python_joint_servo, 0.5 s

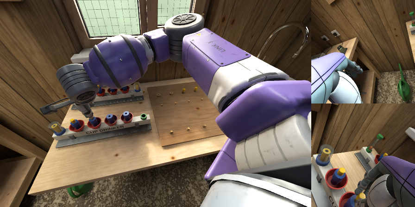R joints 127 34 -108 111 56 -70 87, 541 -65 128, 0 0 -100, 100 -1 0, 6, tips 15 35 124, 25 55 126, 7 56 125, -10 42 56. L joints 125 89 -59 121 91 -92 32, 399 361 341, 0 0 -100, -100 0 0, 96, tips 15 12 123, 21 -106 124, 4 -106 125, -13 -107 122. Torso joints 428. Base. Head -44 44. Camera 147 -57 474, 52 -50 -70, -69 -72 0
right.servo_j([2.209, 0.590, -1.880, 1.933, 0.973, -1.219, 1.522])
right.gripper.move(0.006)
right.move_thumb(0.015, 0.035, 0.124)
right.move_index(0.025, 0.055, 0.126)
right.move_middle(0.007, 0.056, 0.125)
right.move_ring(-0.010, 0.042, 0.056)
left.servo_j([2.176, 1.549, -1.035, 2.110, 1.583, -1.609, 0.560])
left.gripper.move(0.096)
left.move_thumb(0.015, 0.012, 0.123)
left.move_index(0.021, -0.106, 0.124)
left.move_middle(0.004, -0.106, 0.125)
left.move_ring(-0.013, -0.107, 0.122)
torso.move(0.428)
base.move(0.000, 0.000, 0.000)
head.move(-0.765, 0.769)

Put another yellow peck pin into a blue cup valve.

right.servo_j([2.185, 0.587, -1.887, 1.929, 0.945, -1.212, 1.533])
right.gripper.move(0.000)
right.move_thumb(0.018, 0.048, 0.120)
right.move_index(0.023, 0.048, 0.123)
right.move_middle(0.006, 0.050, 0.122)
right.move_ring(-0.010, 0.043, 0.056)
